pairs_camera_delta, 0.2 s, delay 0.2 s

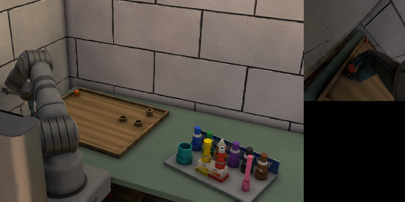R -471 51 1720, -2 90 43, 48 -37 79, 21, tips 13 22 104, 20 56 105, 5 55 105. Base. Camera 1692, 2 -90 -44

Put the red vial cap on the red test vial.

position x=+1 y=-21 z=-10 grip=-15 thumb thumb_x=+1 thumb_y=+8 thumb_z=-2 index index_x=+0 index_y=-4 index_z=-1 middle middle_x=+0 middle_y=-4 middle_z=-1 | base forward=+0 left=+0 turn_left=+0.0
